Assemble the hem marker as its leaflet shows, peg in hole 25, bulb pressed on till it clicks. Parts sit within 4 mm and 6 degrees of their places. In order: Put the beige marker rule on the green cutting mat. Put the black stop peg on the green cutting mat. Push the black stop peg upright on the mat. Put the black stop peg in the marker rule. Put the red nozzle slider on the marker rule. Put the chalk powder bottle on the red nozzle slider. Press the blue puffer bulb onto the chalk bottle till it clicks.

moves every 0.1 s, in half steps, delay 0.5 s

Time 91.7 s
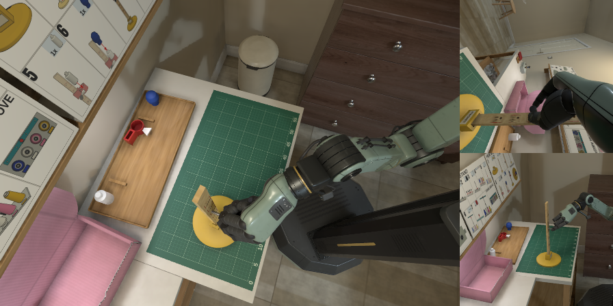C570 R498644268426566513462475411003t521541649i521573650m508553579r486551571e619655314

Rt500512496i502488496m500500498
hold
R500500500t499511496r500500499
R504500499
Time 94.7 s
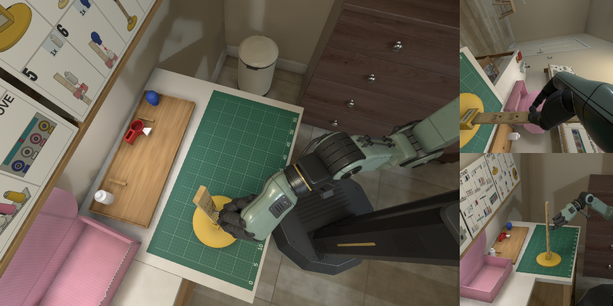C570 R498644269426566513462475411003t520541649i522573651m508553578r486550570e618655314

hold
R499500498499504498500
R498500497499508498500
R496500495499510498500
R495498496499510498500
R493498500499508498500
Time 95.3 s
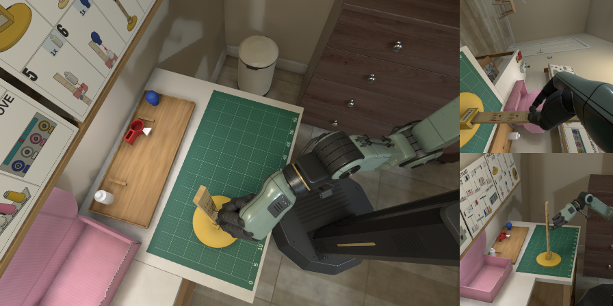C570 R498644269426566513462475411003t520541649i522573651m508553578r486550570e618655314

R490500503500504500500
R489500506
R489500506
R492500503
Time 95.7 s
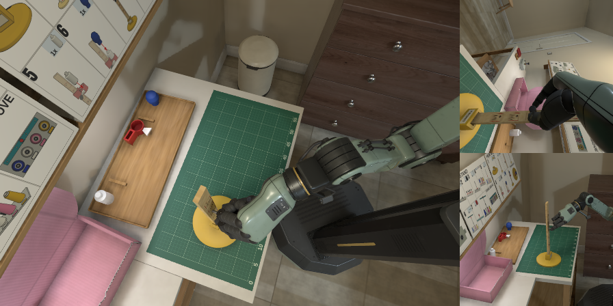C570 R497644269428568517455474414003t520541649i522573651m508553579r486550570e617655314

R494500502
R495500504t501506498i500494498m500500501
Rt501505499i500496499
R498498501t500502500i500499500
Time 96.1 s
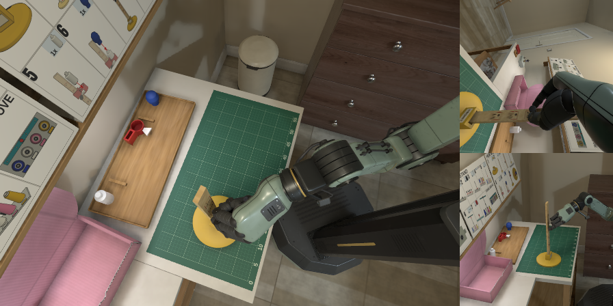C570 R494644270429568518454474415003t520541649i522573651m508553579r486550570e615655313

Rt500499500i501500500m500500499
Ri501500500
Rt500499500i500501500
Rt500499500
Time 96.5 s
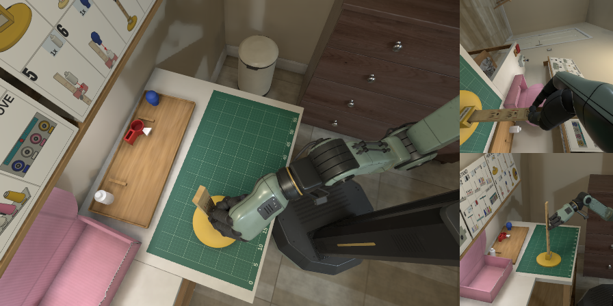C570 R494644270429568518454474415003t520541649i521573651m508553579r486550570e614655313

Rt500497500i499504500
Rt500494500i499507499m500500502r500499503
Rt499491500i498509499m500499506r500499506
Rt499494500i499505499m500500505r500499506
Rr500499505
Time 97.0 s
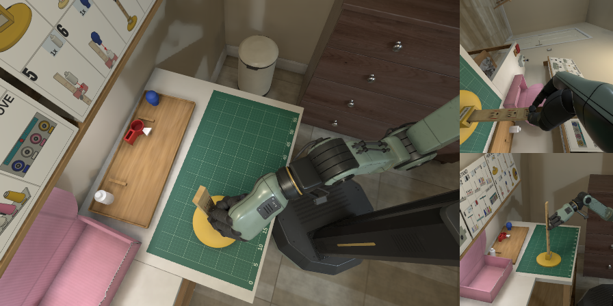C570 R493644270429568518454474415006t520539649i522575651m508553578r486550570e614655313

Rt500499500m500500503r500499503
Rr500500502
Rm499500503
Rm499500503r500500501
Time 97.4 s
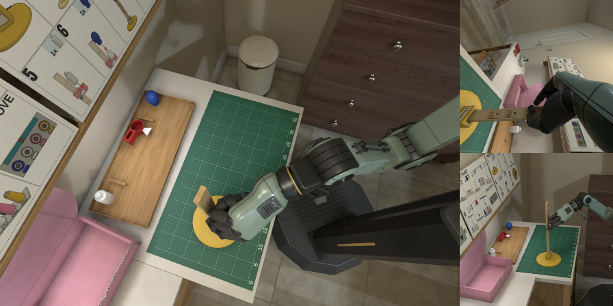C570 R493644270429568518454474415018t519531649i520583650m508552583r486549576e614655313

hold
Ri500499500m500500502
hold
R506498498
R513496498
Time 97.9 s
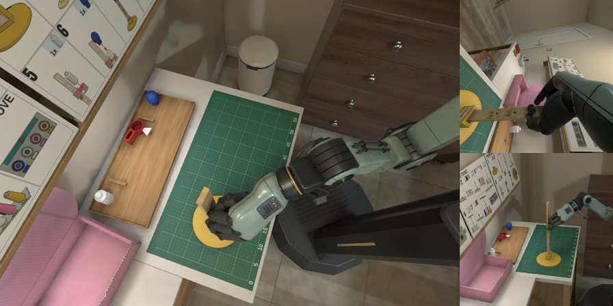C570 R493644270429568518454474415019t519530649i520584650m508552588r486548579e614655313

R524492499
R536490501497502500500t500498500i499502500
R541490512489504498500t500494500i499505500
R540492527483508498500t500491500i499508500
R528498544479514498500t500491500i500508500
R517502552475518496500
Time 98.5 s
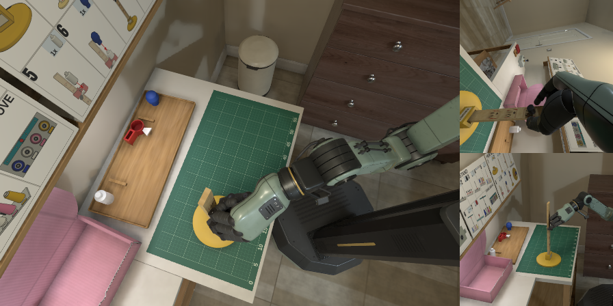C570 R495643270429567518454474415018t519530649i520583650m508552589r486548580e616655314

R504504552472520496500
R493506550474524495500i500501500
R483508548472526493500
R477510542474526495500
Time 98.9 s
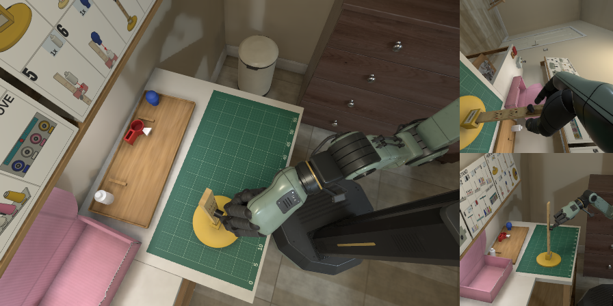C570 R504641274430570515450467420029t519523649i519590650m508552589r486548580e626654317

R471512542474526495500
R467514540474526495500
R464516539474526495500
R459516538475526496500
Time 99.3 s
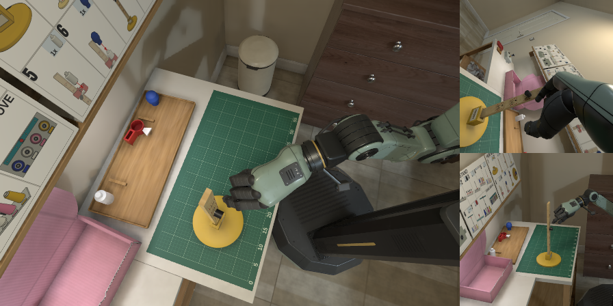C570 R504642285435575511436454438035t519519649i520593650m508552589r486548580e632653316

R454518539475526496500
R453522540475526496500
R447522540474526499500
R444524539474526499500
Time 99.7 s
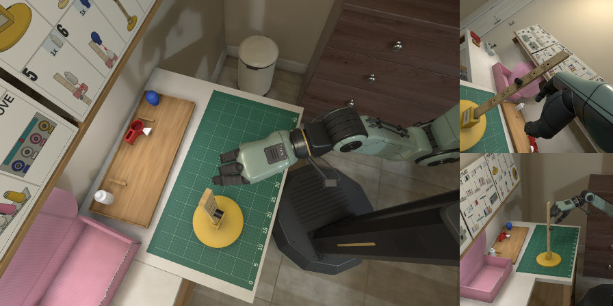C570 R498645294441580506424447463035t519519649i520593650m508552589r486548580e629654315

R443526540474526499500
R440526543473526500500
R436528545473524500500
R435530544473524500500
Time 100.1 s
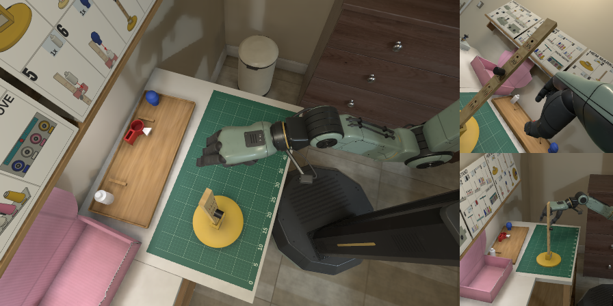C570 R488650303444583500418444490035t519518649i520593650m508552589r486548580e622655313

R434532545471524502500
R432534546472524503500
R430534547472524503500
R430536547471524502500
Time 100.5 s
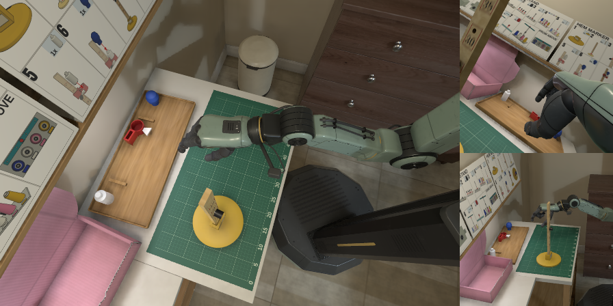C570 R474656312444583493418446518035t519518649i520593650m508552589r486548580e611655313

R432538549471524502500
R432538549472524503500
R433538548472522503500
R436538548470522503500
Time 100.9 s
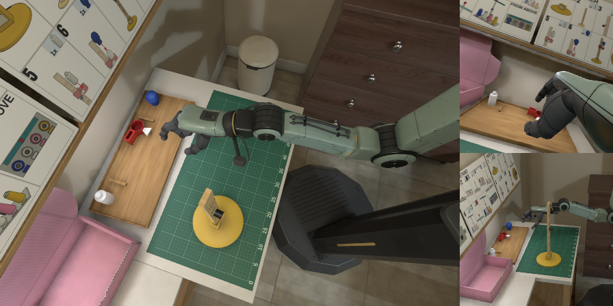C570 R459663321441580485424452543035t519518649i520593650m508552589r486548580e599653315

R439538548468522501500
R440536547470522500500
R445534544470522500500
R450532540472522499500
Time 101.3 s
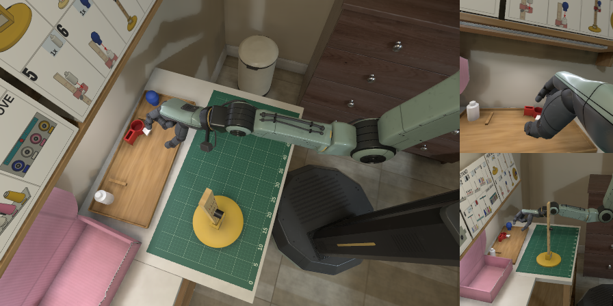C570 R444671332437574477434464566035t519518649i520593650m508552589r486548580e585650318

R458526534476518501500
R468518527480516500500
R479512518486512498500
R487506510492506499500
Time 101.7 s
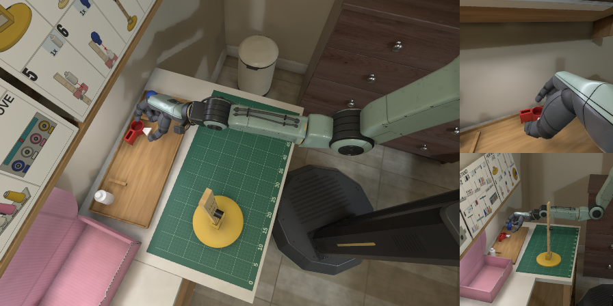C570 R430679342432567470446482582035t519518649i520593650m508552589r486548580e570644322

R495504504
hold
hold
hold
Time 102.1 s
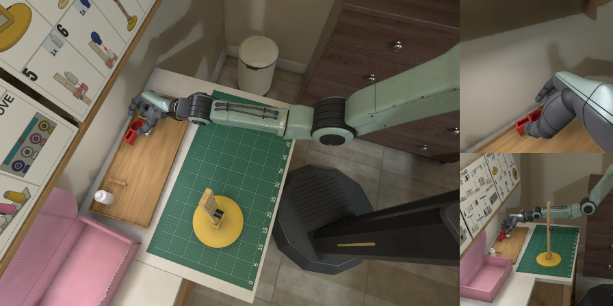C570 R421685349428562468457498590035t519518649i520593650m508552589r486548580e560638325

hold
hold
hold
R500506500
R500516500500502500500
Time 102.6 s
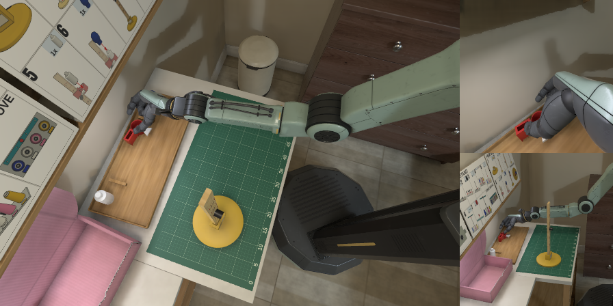C570 R420685350428561467459500591035t519518649i520593650m508552589r486548580e559637325

R501528502
R501536502t501502500i500498500
R500532500502500499500t500504500i500497500
R500526500t500501500i500499500
R500518500
R501510502
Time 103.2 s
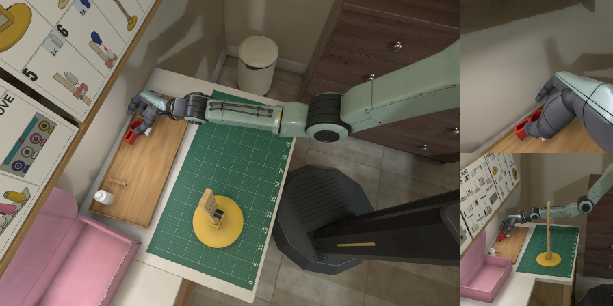C570 R420688350428561468459500591035t519518649i520593650m508552589r486548580e558636325

hold
R500500500
Rt500502500i500498500
Rt500505500i500495500
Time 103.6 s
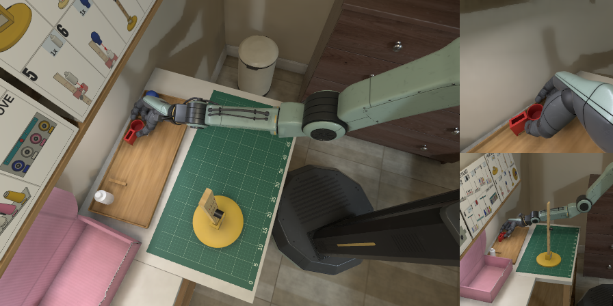C570 R420695350428562468459500591032t519521649i520592650m508552589r486548580e555635326

Rt500508500i500492500
Rt500510500i500490500
Rt500503499i500497499
Rt501506498i501494498m500500498r500500497
Rt501510498i501490498m500500496r500500496
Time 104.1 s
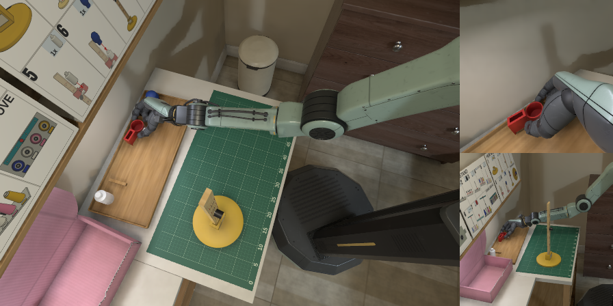C570 R420696350428562468459500591031t519521649i520591650m508552589r486548580e555634326

hold
Rt501511498i501490498m500500496r500500497
Rt501511498i502489498m500500496r500500497
Rm500500496r500500497
